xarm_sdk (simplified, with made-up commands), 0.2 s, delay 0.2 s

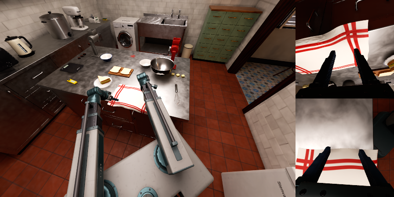R 468 -322 30, -26 -19 -95, -60 80 1, 72. L 624 -51 53, 33 -41 -85, 81 58 4, 47. Camera 27 -38 712, 54 -31 -78, -49 -87 0
right.set_servo_cartesian([468.3, -321.9, 30.1, 179.6, -18.7, -143.0])
right.set_gripper_position(764)
left.set_servo_cartesian([624.0, -50.7, 52.5, 177.5, 31.3, 124.2])
left.set_gripper_position(494)

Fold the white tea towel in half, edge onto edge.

right.set_servo_cartesian([468.4, -321.8, 29.9, 179.6, -18.8, -143.0])
left.set_servo_cartesian([661.1, -38.5, 52.2, 172.9, 30.7, 94.2])
left.set_gripper_position(766)
